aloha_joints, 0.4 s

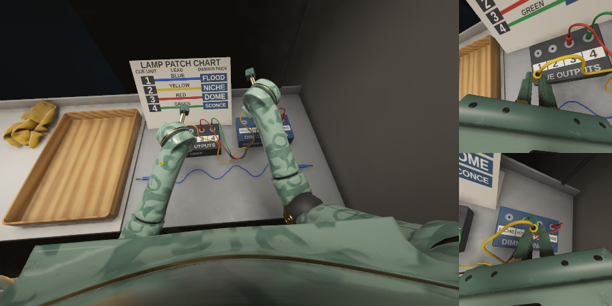R joints 24 -8 -17 99 6 -102 16, 556 -153 232, 65 -22 -73, 28 -82 50, 12. L joints 11 -1 -25 109 4 -102 24, 483 154 181, 64 24 -73, -27 -82 -51, 12. Torso joints 454. Base. Head -4 59. Camera 100 -5 676, 51 -4 -86, -7 -100 0
[0.184, -0.022, -0.437, 1.902, 0.073, -1.777, 0.427, 0.11, 0.413, -0.147, -0.294, 1.729, 0.104, -1.788, 0.274, 0.11, 0.454, 0.000, 0.000, 0.000, -0.075, 1.032]

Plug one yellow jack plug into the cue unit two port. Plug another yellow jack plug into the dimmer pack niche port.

[0.295, -0.019, -0.315, 1.642, 0.206, -1.403, 0.523, 0.00, 0.499, -0.150, -0.209, 1.395, 0.171, -1.359, 0.417, 0.00, 0.455, 0.000, 0.000, 0.000, -0.074, 1.032]
